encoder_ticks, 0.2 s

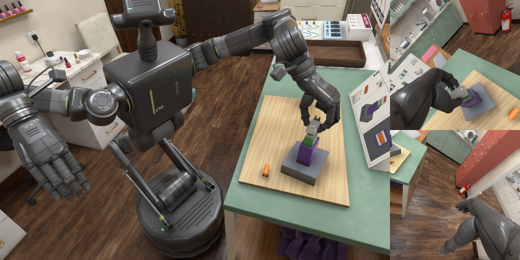R joints 59 129 -19 122 123 -69 14, 306 -413 1093, 0 0 -100, 100 0 0, 96, tips 15 -12 123, 21 106 124, 4 106 125, -13 107 122, -28 104 102. L joints 123 31 -93 90 77 -83 67, 596 122 1022, 0 -1 -100, -99 -12 1, 20, tips 15 -29 124, 25 -64 125, 6 -64 125, -10 -43 56, -22 -42 51. Torso joints 182. Base. Camera 767 -435 1466, -59 49 -64, 70 70 -11
2716,3517,1830,3431,3442,1266,2211,96,15,-12,123,21,106,124,4,106,125,-13,107,122,-28,104,102,3442,2404,984,3073,2920,1106,2806,20,15,-29,124,25,-64,125,6,-64,125,-10,-43,56,-22,-42,51,182,0,0,2048

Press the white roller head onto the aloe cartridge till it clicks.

2716,3517,1830,3431,3442,1266,2211,96,15,-12,123,21,106,124,4,106,125,-13,107,122,-28,104,102,3433,2406,981,3081,2911,1112,2814,5,20,-67,107,21,-44,118,5,-45,116,-10,-43,56,-22,-42,51,183,0,0,2048
